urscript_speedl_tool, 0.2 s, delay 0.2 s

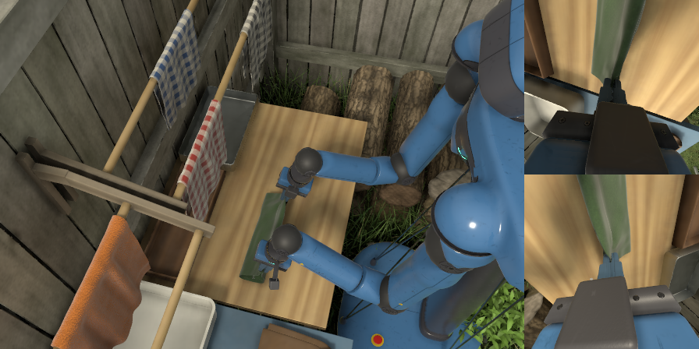R 10 1330 755, -28 96 8, -92 -29 27, 2. L -56 1329 525, -28 96 8, 92 29 -26, 6. Base. Camera 1423, -4 85 53, 100 5 0

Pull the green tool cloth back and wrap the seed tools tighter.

speedl(in_tool([0.000, -0.004, 0.001, 0.04, 0.00, 0.00]), a=5) # right
rq_move(249) # right
speedl(in_tool([0.000, 0.006, 0.002, 0.00, 0.00, 0.00]), a=5) # left
rq_move(255) # left
set_base([0.000, 0.000, 0.00])
